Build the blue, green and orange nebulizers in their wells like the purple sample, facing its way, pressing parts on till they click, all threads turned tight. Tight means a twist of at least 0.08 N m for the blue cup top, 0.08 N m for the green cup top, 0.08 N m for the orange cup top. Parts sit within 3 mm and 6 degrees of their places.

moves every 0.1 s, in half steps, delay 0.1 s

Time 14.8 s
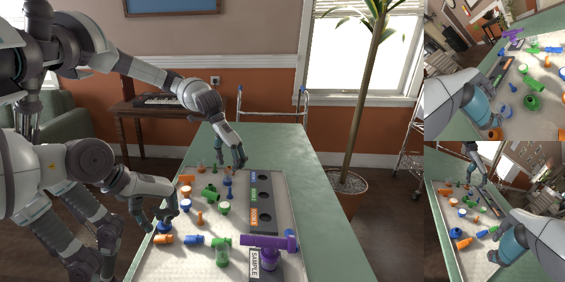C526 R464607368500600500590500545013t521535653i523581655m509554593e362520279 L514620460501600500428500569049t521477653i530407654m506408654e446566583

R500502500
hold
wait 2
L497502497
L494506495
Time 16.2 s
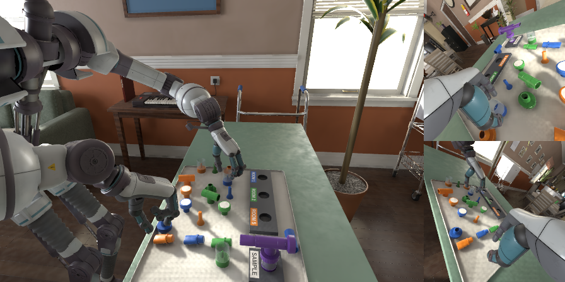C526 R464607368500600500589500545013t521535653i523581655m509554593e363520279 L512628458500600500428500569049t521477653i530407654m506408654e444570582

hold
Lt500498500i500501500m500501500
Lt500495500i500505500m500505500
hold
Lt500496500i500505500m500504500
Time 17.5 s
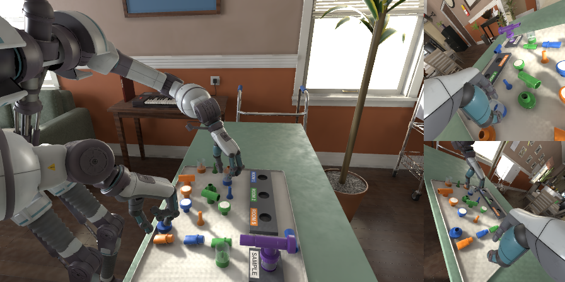C526 R464607368500600500589500545013t521535653i523581655m509554593e363520279 L512628458501600500428500569032t522470654i530418655m506418655e444570582

L503500500t500490498i500506499
L513490500t501490498i500507498m500505499
L526480500
L550464502
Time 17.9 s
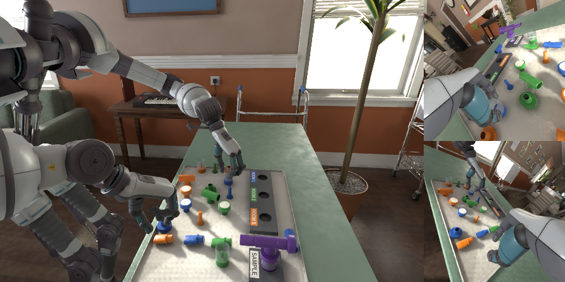C526 R464607368500600500589500545013t521535653i523581655m509554593e363520279 L514627458501600500428500569029t522468653i530419655m505417654e445570581

L573454502t501489498
L597458504t500488497i500507498e543474476
L606474506t500487497i500508498e544478468
L601492505t501486497i499509498m501505498e539488465
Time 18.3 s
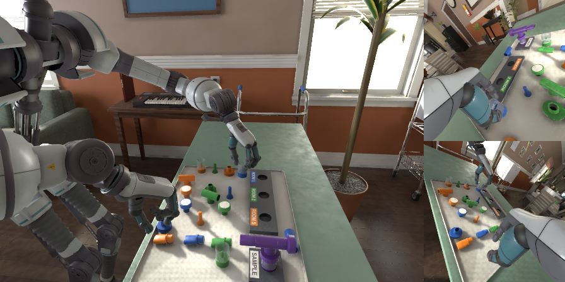C526 R464607368500600500590500545013t521535653i523581655m509554593e363520279 L530619459500600500428500569029t522468653i530419654m505417655e451566578

L587504504498500499500t501486497e531498466
L561514501e521504474
L539514503
R500500500 L517512501
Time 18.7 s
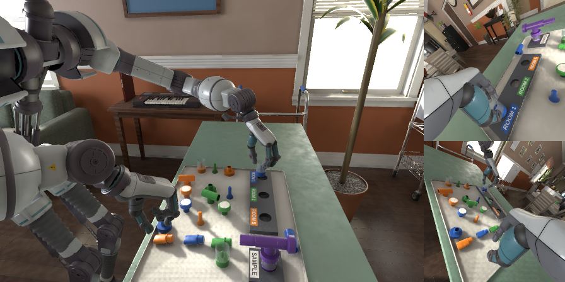C526 R464607368500600500589500545013t521535653i523581655m509554593e363520279 L546620460500600499428500569029t521468653i530419655m506417654e458564571

hold
hold
hold
L497502500
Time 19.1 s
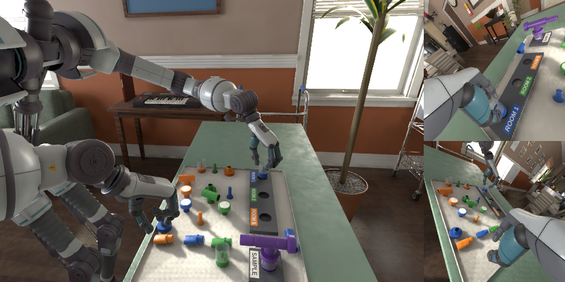C526 R464607368500600500589500545013t521535653i523581655m509554593e363520279 L547621460501600499428501569029t521468653i530419655m506417654e459565570

L498508499501500498500
L500510500
L500512500
L500510500
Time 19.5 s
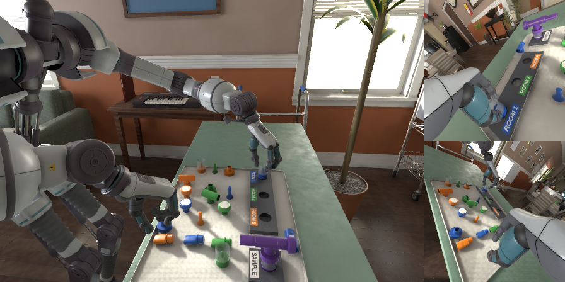C526 R464607368500600500589500545013t521535653i523581655m509554593e363520279 L547622460501600500428501569029t521468653i530419655m506417654e459565570

L500512500
L500510500
L500510500
L501510498
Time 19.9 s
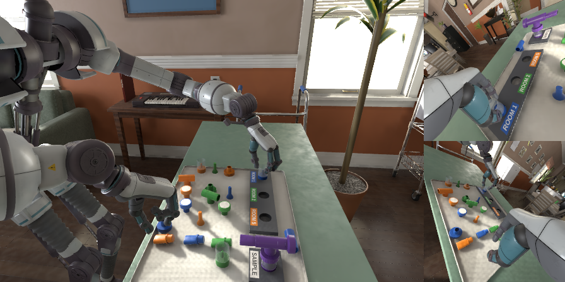C526 R464607368500600500589500545013t521535653i523581655m509554593e363520279 L547624460501600500428501569029t521468653i530419655m506417654e458566569

L501510498
L500508500
L500504500
hold
hold
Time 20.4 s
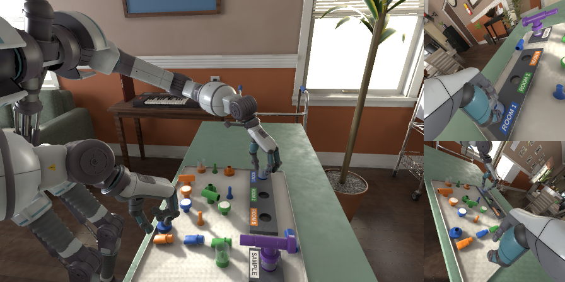C526 R464607368500600500589500545013t521535653i523581655m509554593e363520279 L547626460501600500428501569029t521468653i530420655m506418654e458567569

Lt501489498i500506499m500504499
Lt500496500i500502500m500501500
L500502500t500501500i500499500m500499500
hold
Lt500501500i500499500m500499500
Li500499500m500499500
Lt500503500i500497500m500497500
Lt500506500i500491500m500493500
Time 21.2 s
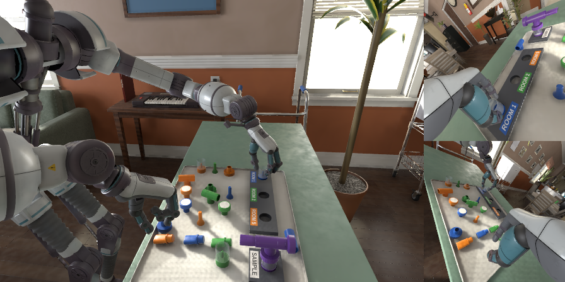C526 R464607368500600500589500545013t521535653i523581655m509554593e363520279 L547626460501600500428501569034t521470654i530417655m506415655e458567569

Lt500507500i500490500m500492500
Lt500504500
hold
hold
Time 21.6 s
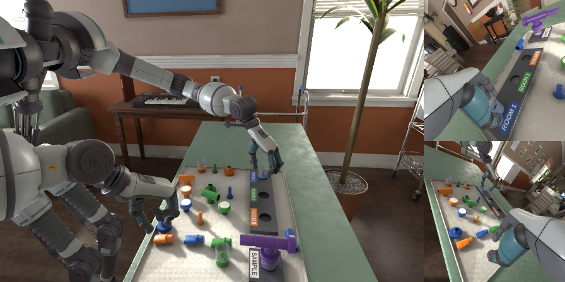C526 R464607368500600500589500545013t521535653i523581655m509554593e363520279 L547626460501600500428501569049t521476653i530407655m506407655e458567569

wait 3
L500498500
L498494499
L497482495
L494470488500504500500
L487466469500508500500
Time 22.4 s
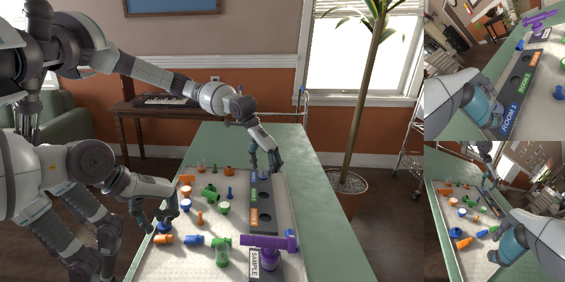C526 R464607368500600500589500545013t521535653i523581655m509554593e363520279 L547625459501600500428501569049t521476653i530407655m506407655e458567569

L476472450500512500500
L464482427500518500500e522500469
L458484412500522500500e527500457
L456484402500524500500e529504449
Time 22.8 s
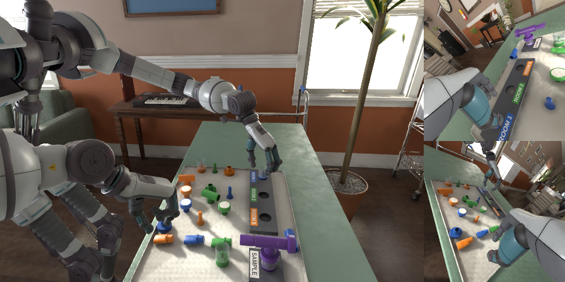C526 R464607368500600500589500545013t521535653i523581655m509554593e363520279 L542619450502600500434501575049t521476653i530407655m506407655e462566565

L453486400499524502500e530506444
L453488400499524502500
L454484401500524500500
L453484400500526500500
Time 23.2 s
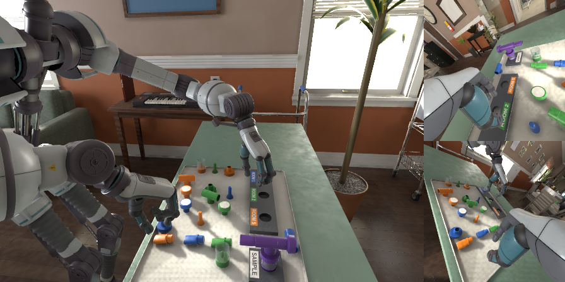C526 R464607368500600500589500545013t521535653i523581655m509554593e363520279 L533616429501600499448501585049t521476653i530407655m506407655e468567554

L451486401499526502500
L454484401499524502500
L454484401500524500500e529496426
L454484401500524500500e527492422
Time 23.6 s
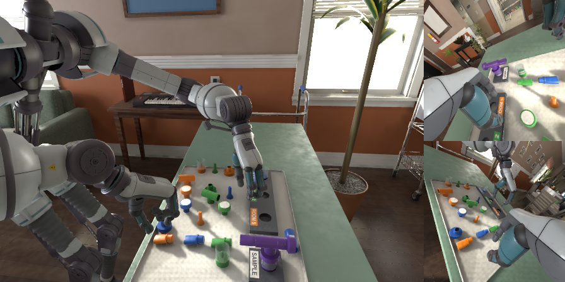C526 R464607368500600500589500545013t521535653i523581655m509554593e363520279 L523612408501600499464501593049t521476653i530407655m506407655e473569540

L454484401500524500500e524494419
L454484401499524502500e520496415
L451488401499524502500e515496415
L458488409500522500500
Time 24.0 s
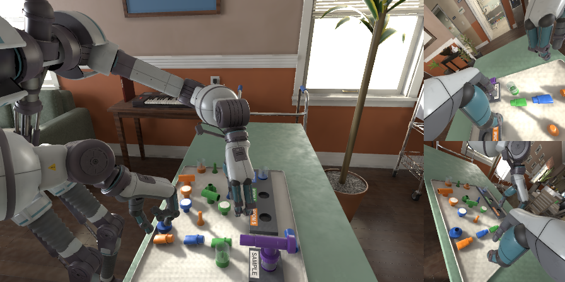C526 R464607368500600500589500545013t521535653i523581655m509554593e363520279 L513610388501600500482500598049t521476653i530407655m506407655e479567522

L462496420500520500500
L471516440500516500500
L482530459498510499500
L491544480
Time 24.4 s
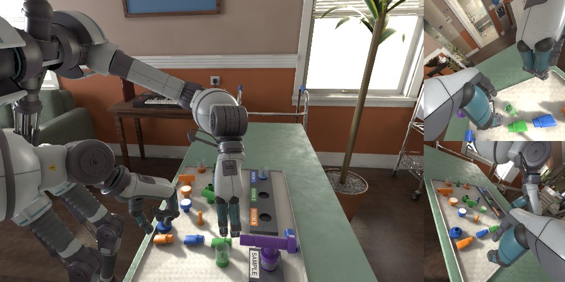C526 R464607368500600500590500545013t521535653i523581655m509554593e363520279 L505609371501600500496500600049t521476653i530407655m506407655e480567507

L497548495
L500540500499500502500
L502526501
L500512500
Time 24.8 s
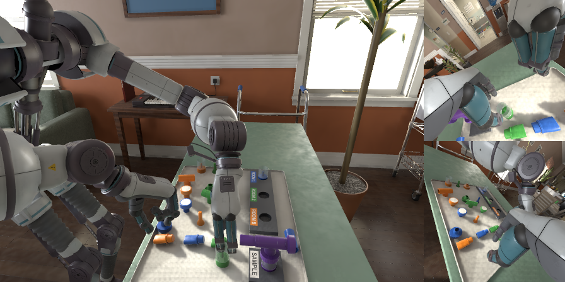C526 R464607368500600500589500545013t521535653i523581655m509554593e363520279 L504618368501600499498501600049t521476653i530407655m506407655e478571504

hold
hold
hold
L496504499
L492508501
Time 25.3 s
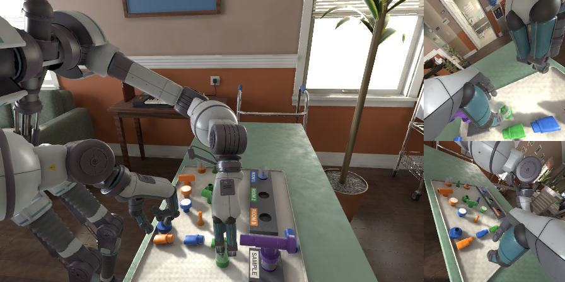C526 R464607368500600500589500545013t521535653i523581655m509554593e363520279 L504619368500600499498501600049t521476653i530407655m506407655e478572504

L490516500
L492524501
L494532501e497508500
L497532500
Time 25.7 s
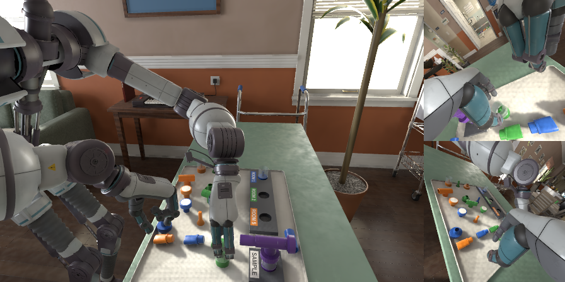C526 R464607368500600500590500545013t521535653i523581655m509554593e363520279 L502622368500600499498501600049t521476653i530407655m506407655e477574504

L500522500
L500514500
L500506500
L500504500
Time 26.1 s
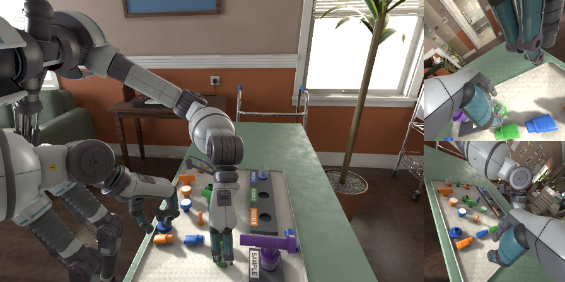C526 R464607368500600500589500545013t521535653i523581655m509554593e363520279 L502627368500600499498501600049t521476653i530407655m506407655e476575505

hold
hold
Lt500496500i500503500m500502500
Lt500492500i500506500m500505500
Li500506500m500505500
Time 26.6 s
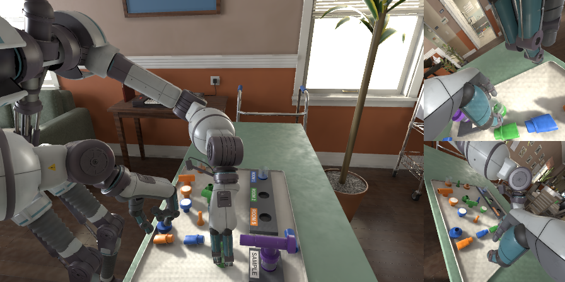C526 R464607368500600500589500545013t521535653i523581655m509554593e363520279 L502628368500600499498501600048t521476653i530408655m506407655e476575504

Lt500495500i500506500m500505500
Lt500496500i500506500m500505500
Lt500496500i500506500m500505500
Lt500495500i500506500m500505500
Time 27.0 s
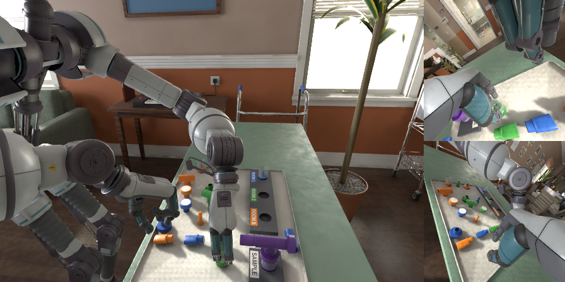C526 R464607368500600500589500545013t521535653i523581655m509554593e363520279 L502628368500600499498501600033t521468654i530415655m506414655e476575504

Lt500497499i500503499m500501499
Lt501491497i500505498m500502498
Lt501486496i500508497m500503498
L500498500t501485496m500504499
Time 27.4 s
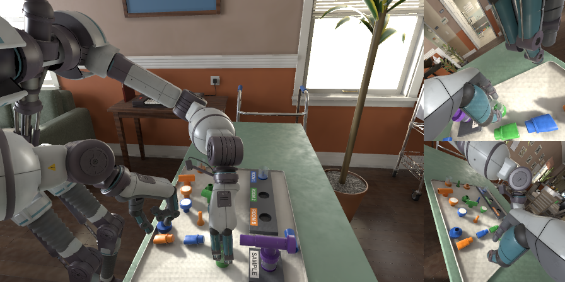C526 R464607368500600500589500545013t521535653i523581655m509554593e363520279 L502628368500600499498501600030t521468653i530418655m506416654e476575504

L500490500i499509498
L500480500
L500462500
L500444500
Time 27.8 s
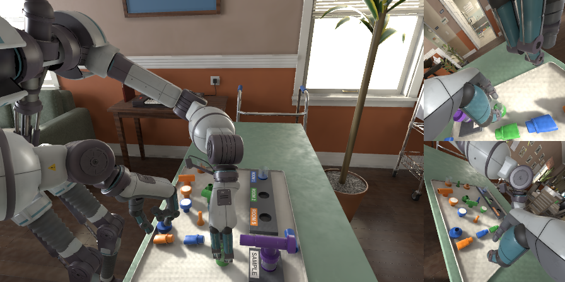C526 R464607368500600500589500545013t521535653i523581655m509554593e363520279 L502626368500600499498501600029t521466653i530418655m506415654e476575505

L503428505
L510424513
L520434529
L529452547
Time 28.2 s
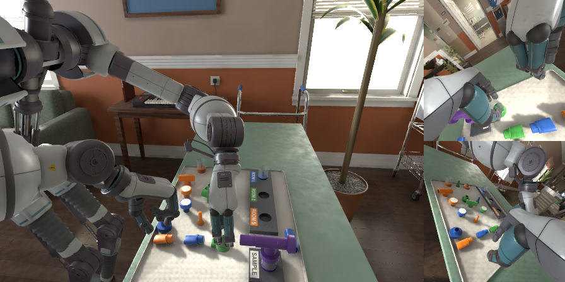C526 R464607368500600500589500545013t521535653i523581655m509554593e363520279 L503613369501600499498501600029t521466653i529418655m505415654e479569506

L543472568e509476556
L553488584
L559498592
L559500592
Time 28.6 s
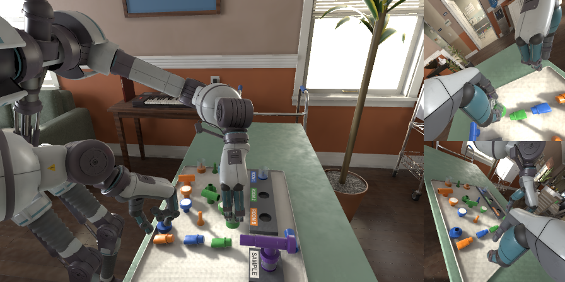C526 R464607368500600500589499545013t521535653i523581655m509554593e363520279 L511606382501600499498501600029t521466653i529418655m505415654e481565517

L559500592
L558502591
L558508591e492488558
L558516591
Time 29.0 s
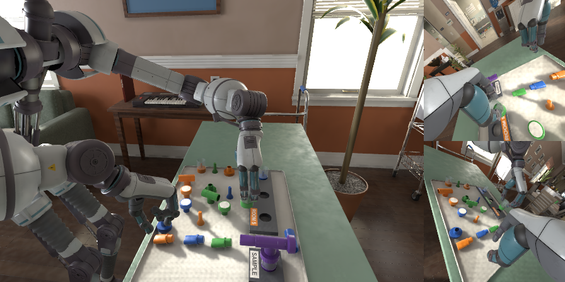C526 R464607368500600500589500545013t521535653i523581655m509554593e363520279 L523606402501600499498501600029t521466653i529418655m505415654e479564530

L559530592
L558546591
L553556581
L544552567
